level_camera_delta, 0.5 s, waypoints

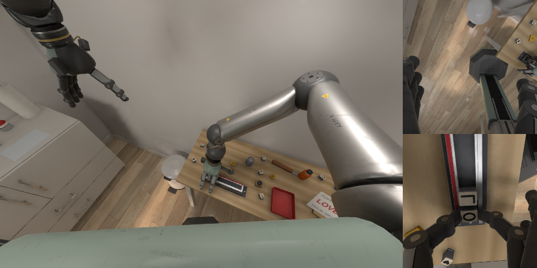R 52 675 257, -1 100 -3, -37 -4 -93, 17, tips 0 -19 144, 23 80 145, 0 16 146, -23 80 145. L -318 261 345, 0 100 0, 100 0 4, 126, tips 0 76 145, 23 -74 147, 0 -74 147, -23 -74 147. Base. Camera 725, 0 79 61, 100 0 0

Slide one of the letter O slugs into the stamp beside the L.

R521502491501500499485t500506498i500500500m500489496r500500500 L501500501500500500500 B500500500
